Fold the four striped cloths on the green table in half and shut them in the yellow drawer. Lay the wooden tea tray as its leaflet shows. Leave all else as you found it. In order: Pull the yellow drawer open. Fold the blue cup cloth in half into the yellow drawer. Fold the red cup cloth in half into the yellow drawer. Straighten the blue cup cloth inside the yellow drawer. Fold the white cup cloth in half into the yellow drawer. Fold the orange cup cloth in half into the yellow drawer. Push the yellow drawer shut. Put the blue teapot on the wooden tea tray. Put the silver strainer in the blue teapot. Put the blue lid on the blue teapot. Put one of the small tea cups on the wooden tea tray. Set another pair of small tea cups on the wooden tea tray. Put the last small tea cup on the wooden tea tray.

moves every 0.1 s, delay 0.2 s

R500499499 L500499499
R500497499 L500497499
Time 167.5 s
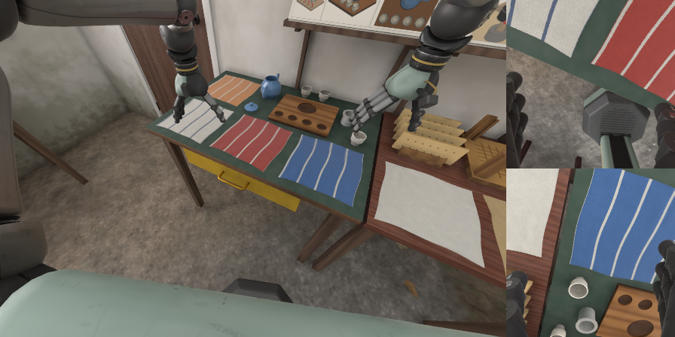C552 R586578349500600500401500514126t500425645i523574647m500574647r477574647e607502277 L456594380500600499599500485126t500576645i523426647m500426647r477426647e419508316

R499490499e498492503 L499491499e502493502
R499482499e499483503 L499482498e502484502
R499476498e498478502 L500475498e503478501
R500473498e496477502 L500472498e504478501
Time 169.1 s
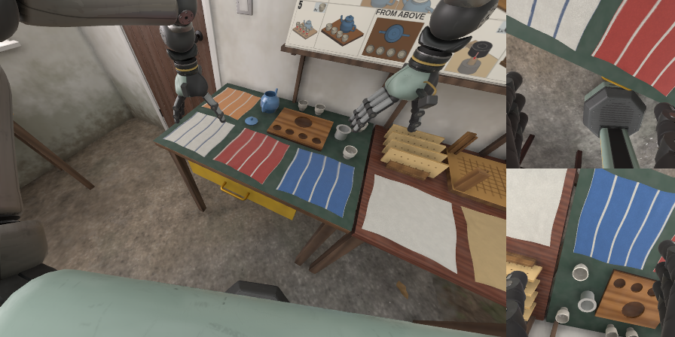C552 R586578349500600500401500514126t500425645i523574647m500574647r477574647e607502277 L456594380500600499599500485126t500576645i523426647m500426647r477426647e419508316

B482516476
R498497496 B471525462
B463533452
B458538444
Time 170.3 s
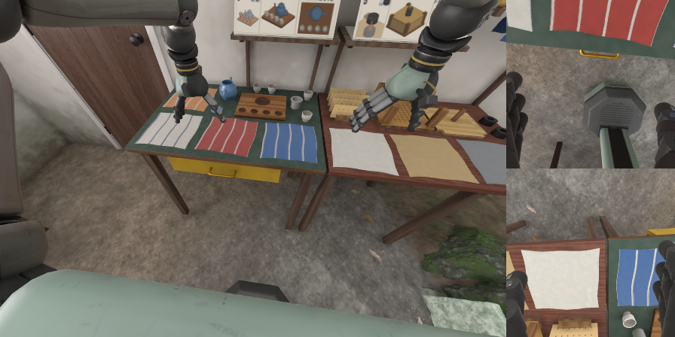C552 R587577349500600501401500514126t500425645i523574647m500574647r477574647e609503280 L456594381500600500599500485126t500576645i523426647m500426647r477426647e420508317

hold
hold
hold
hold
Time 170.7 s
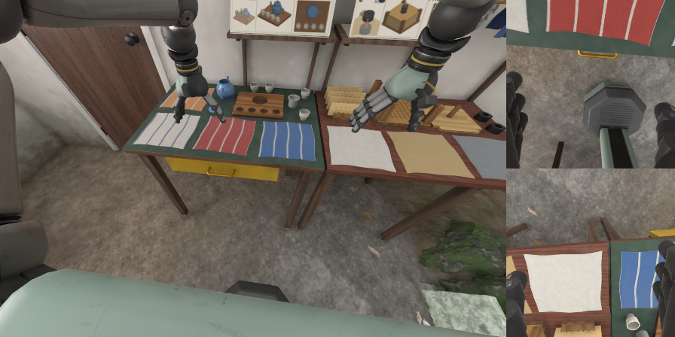C552 R586578349500600500401500514126t500425645i523574647m500574647r477574647e607502277 L456595380500600499599500485126t500576645i523426647m500426647r477426647e419508315

hold
hold
hold
hold
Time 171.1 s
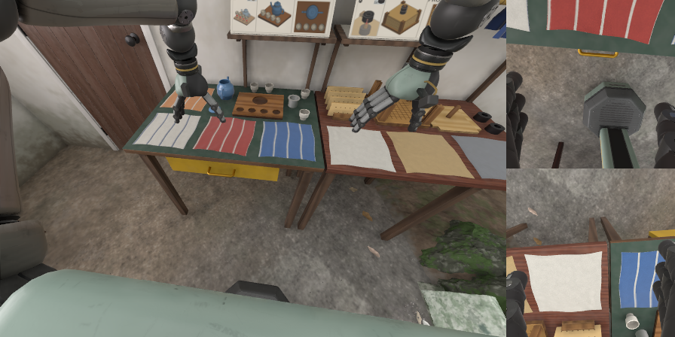C552 R587577349500600500401500514126t500425645i523574647m500574647r477574647e608502277 L456594380500600500599500485126t500576645i523426647m500426647r477426647e419508316

L500502496501497499500t500498500i500502500m500502500r500502500
L500505494503495498500t500495500i500505500m500505500r500505500
L499507494503494498500t500492500i500508500m500508500r500508500
L499508494503493498500t500490500i500510500m500510500r500510500
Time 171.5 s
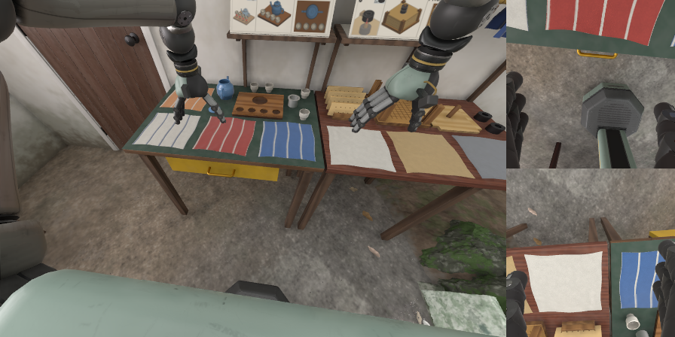C552 R586578349500600500401500514126t500425645i523574647m500574647r477574647e607502277 L456595380501600500599499488126t500575645i523427647m500427647r477427647e418508315

L500508494503492498500t500490500i500510500m500510500r500510500
L501509494504492498500t500491500i500511500m500511500r500511500
L501509494504492498500t500493500i500511500m500511500r500511500
L500509493504491497500t500494500i500511500m500511500r500511500
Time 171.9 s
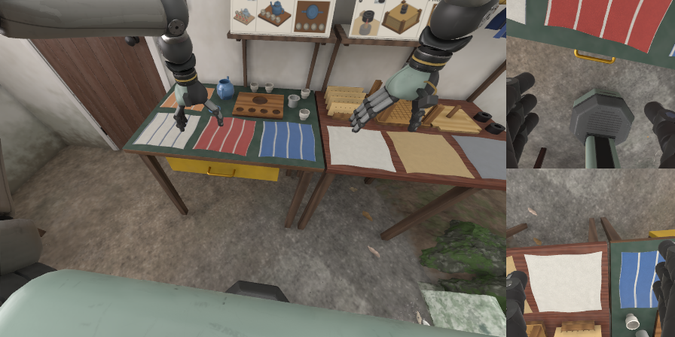C552 R587578349500600500401500514126t500425645i523574647m500574647r477574647e607502277 L456599378503600505600497499107t500564645i523439647m500439647r477439647e411510314

L501510493504491497500t500494500i500511500m500511500r500511500
L501512493504490497500t500493500i500511500m500511500r500511500
L500512493505490497500t500492499i500511500m500511500r500511500
L500512493505490497500t500491499i500512500m500512500r500512500
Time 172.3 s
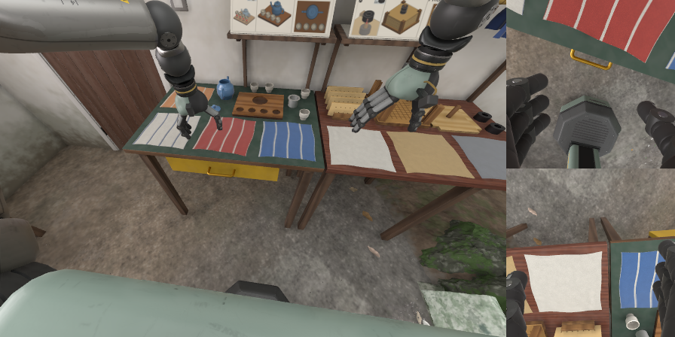C552 R587578349500600500401500514126t500425645i523574647m500574647r477574647e608502277 L457603376506599512599493512088t500557646i523452647m500452647r477452647e404514313

L501513493505490497500t500490500i500512500m500512500r500512500
L501514493505489497500t500490500i500512500m500512500r500512500
L501515493505489497500t500490500i500512500m500512500r500512500
L501514494505489497500t500490500i500505500m500505500r500505500
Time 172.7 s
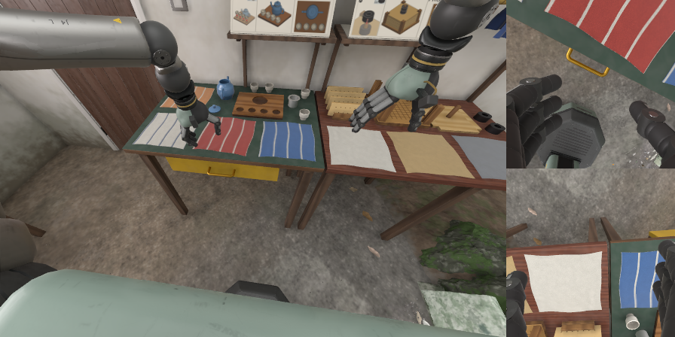C552 R587578349500600500401500514126t500425645i523574647m500574647r477574647e607502277 L457609373508598521596487526065t500548645i523465647m500465647r477465647e398518312

L501515495505489497500t500490500i500506500m500506500r500506500
L502516495505488496500t500489500
L501516495505488496500t500488500
L501516495506488497500t500496499i500503499m500503499r500503499
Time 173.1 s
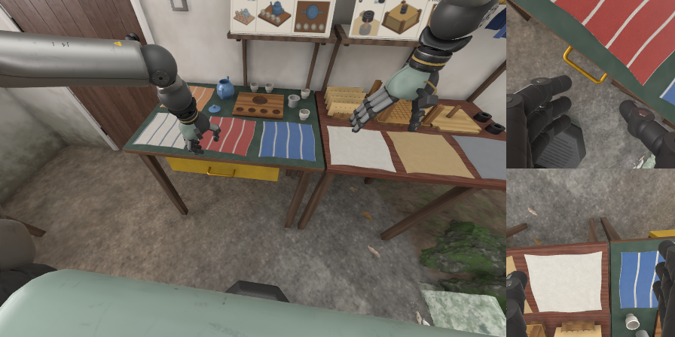C552 R587578349500600500401500514126t500425645i523574647m500574647r477574647e607502277 L458616371508595529589480541046t500538645i523473647m500473647r477473647e394522311

L502517496506488497500t500487497i500508498m500508498r500508498e501508504
L502517496505489497500t500498500i500501500m500501500r500501500
L502516497505489496500t500498500
L501518497505489495500t500500501i500496501m500496501r500496501
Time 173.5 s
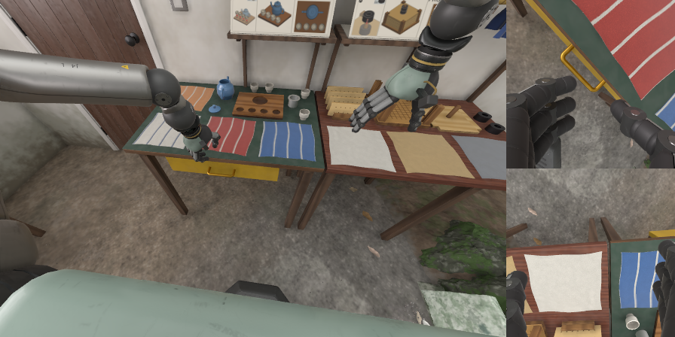C552 R587578349500600500401500514126t500425645i523574647m500574647r477574647e608502277 L458624370507592538579471555031t500527644i523479646m500479646r477479646e392527312

L501518498505490493500
L501518498505490493500
L501517498505490493500t500499500
L502517498505491493500
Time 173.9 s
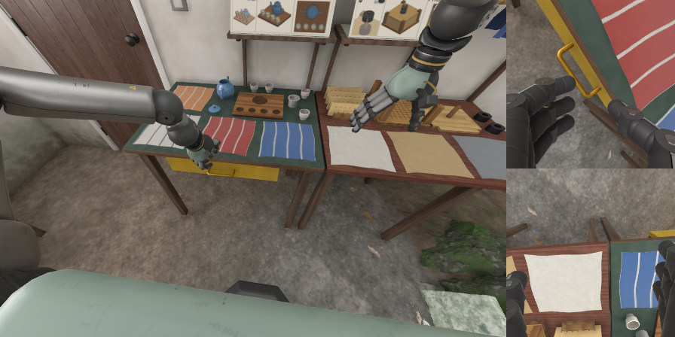C552 R587578349500600500401500514126t500425645i523574647m500574647r477574647e607502277 L459632370508589546566461564033t500527645i523476647m500476647r477476647e391532313

L501518499505491493500e491527498
L501518498505491493500e492527498
L500518498505491493500e495521498
L501517499505492493500e498515500
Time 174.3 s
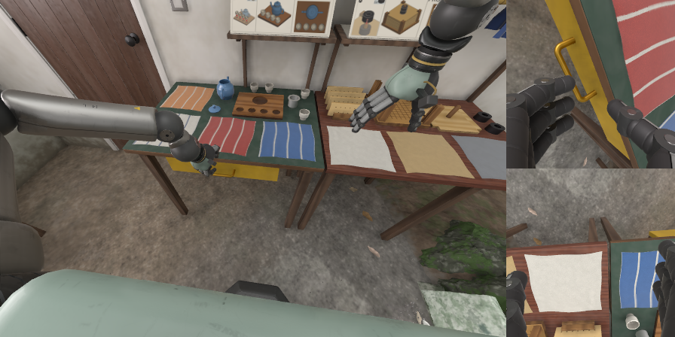C552 R587578349500600500401500514126t500425645i523574647m500574647r477574647e607502277 L459640370510584553552450570032t500526645i523476647m500476647r477476647e388541313

L501517498504492493500e498515501
L502516498504492493500
L502516498504492494500
L501515499504493494500
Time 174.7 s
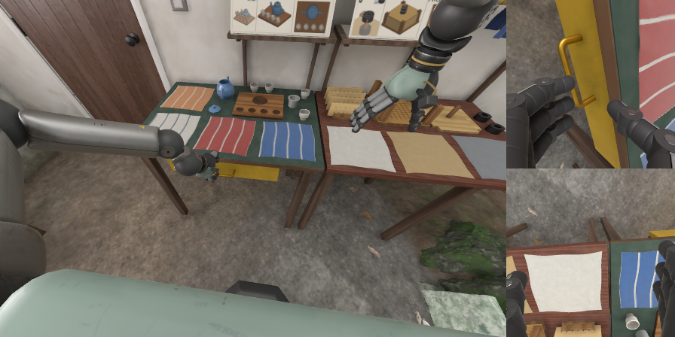C552 R587578349500600500401500514126t500425645i523574647m500574647r477574647e608502277 L460648369511580559537441572032t500526645i523476647m500476647r477476647e387549313

L501514499504493495500
L501514499504493495500
L502514498504494495500
L501513498503495495500e499517497
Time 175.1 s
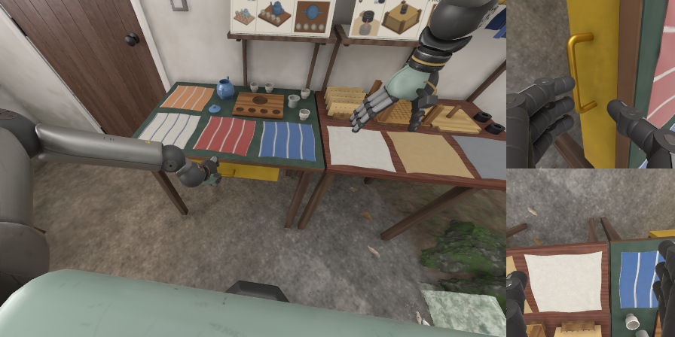C552 R587578349500600500401500514126t500425645i523574647m500574647r477574647e608502277 L461654369511575565523434572032t500526645i523476647m500476647r477476647e387555313

L501512499503495495500e499517497
L500510499503495496500e499516497
L501506498
L501501499501499499500
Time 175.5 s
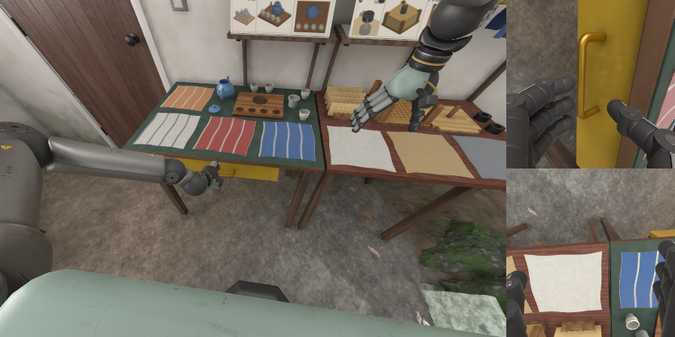C552 R587578349500600500401500514126t500425645i523574647m500574647r477574647e608502277 L461660369510571569512430570032t500526645i523476647m500476647r477476647e387562312

hold
hold
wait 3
L500498498
hold
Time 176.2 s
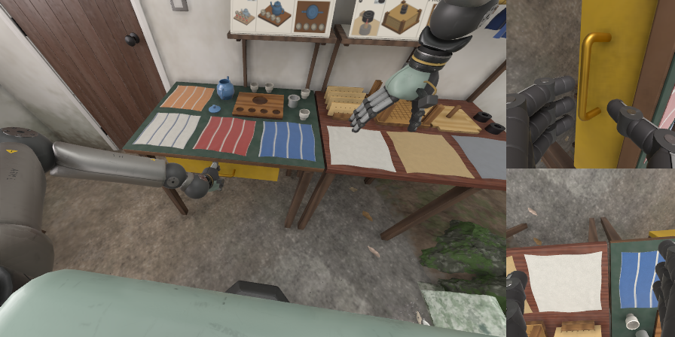C552 R587578349500600500401500514126t500425645i523574647m500574647r477574647e607502277 L461661369510570570510429570032t500526645i523476647m500476647r477476647e387565311

hold
hold
L500503502
L500507505
L501509507
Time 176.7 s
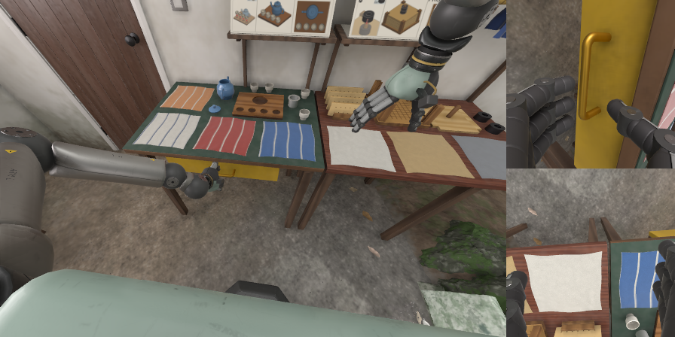C552 R587578349500600500401500514126t500425645i523574647m500574647r477574647e607502277 L461661369510570570510429570032t500526645i523476647m500476647r477476647e387565311

L501510508
L501511509
L501511509
L501511509
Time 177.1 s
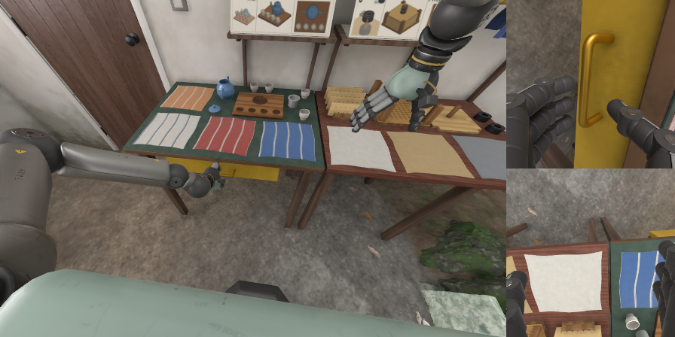C552 R587578349500600500401500514126t500425645i523574647m500574647r477574647e607502277 L462665372510570570510429570032t500526645i523476647m500476647r477476647e389566313

L501511508499500500500
L501510507
L501507506
L500503503
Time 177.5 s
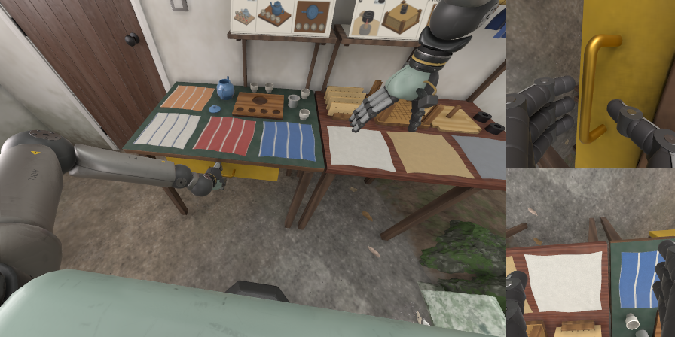C552 R587578349500600500401500514126t500425645i523574647m500574647r477574647e607502277 L462670376510571570510429570032t500526645i523476647m500476647r477476647e392569314

hold
hold
L500499499t500498500i500502500m500502500r500502500
Lt500495500i500505500m500505500r500505500
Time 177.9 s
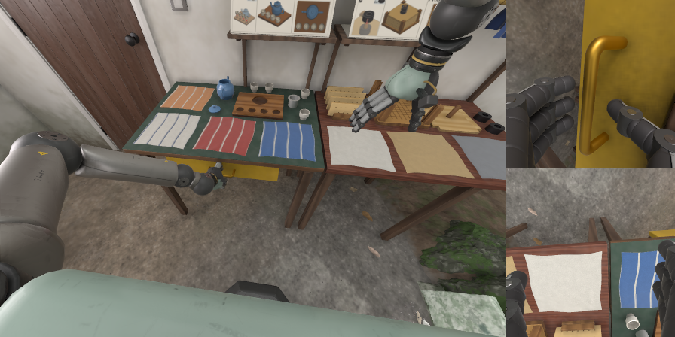C552 R587578349500600500401500514126t500425645i523574647m500574647r477574647e607502277 L462673378510571570510430570032t500526645i523476647m500476647r477476647e394570315

hold
Lt500495500i500505500m500505500r500505500
Lt500495500i500505500m500505500r500505500
Lt500495500i500505500m500505500r500505500
Lt500495500i500505500m500505500r500505500
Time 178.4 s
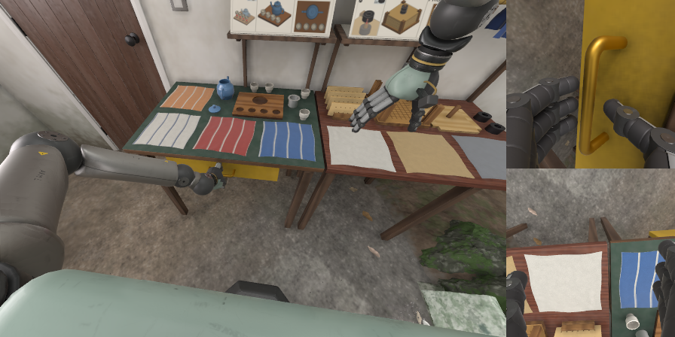C552 R587578349500600500401500514126t500425645i523574647m500574647r477574647e607502277 L462673378510571570510430570024t500522645i523480647m500480647r477480647e394570315

Lt500495500i500505500m500505500r500505500
Lt500495500i500505500m500505500r500505500
Lt500495500i500505500m500505500r500505500
Lt500495500i500506500m500506500r500506500
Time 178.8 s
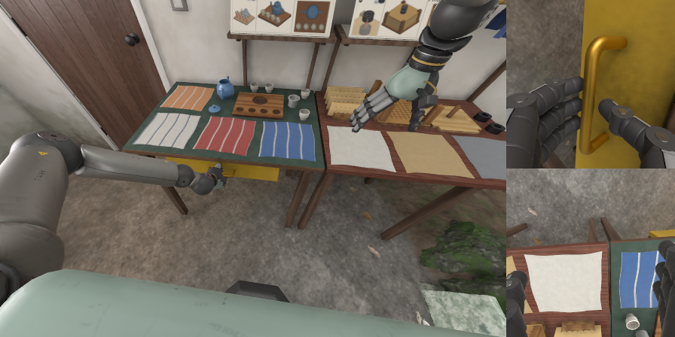C552 R587578349500600500401500514126t500425645i523574647m500574647r477574647e607502277 L462673378510571570510430570013t500517645i523486647m500486647r477486647e394570315

Lt500495500i500506499m500506499r500506499
Lt500495500i500501499m500500499r500500499
Lt500499500i500502499m500502499r500502499
Lt500488494i500508497m500508497r500508497
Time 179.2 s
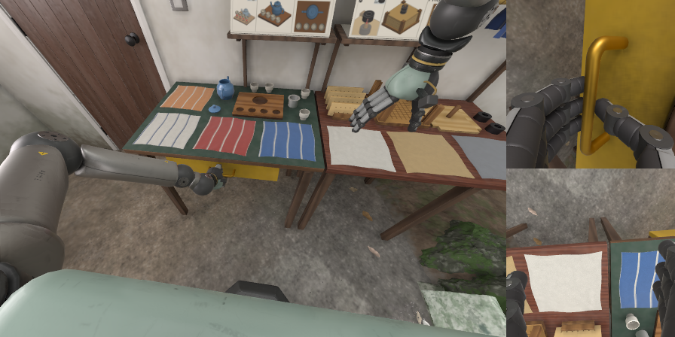C552 R587578349500600500401500514126t500425645i523574647m500574647r477574647e607502277 L462673378510571570510430571004t500512645i523490647m500490647r477490647e394570315

Lt500478486i500516493m500516493r500516493
Lt500470479i500520490m500520490r500520490
Lt500472481i500518491m500518491r500518491
Lt500475483m500517492r500517492
